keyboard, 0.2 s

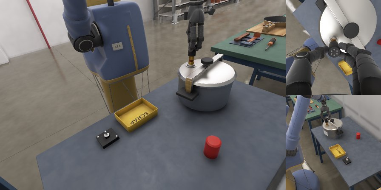R 215 286 761, 0 100 0, 4 0 -100, 26, tips 0 -25 176, 15 24 177, -15 24 177. Base. Camera 1322, -6 59 80, 99 10 0

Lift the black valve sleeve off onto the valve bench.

> a4 r13 s1 e2 x15
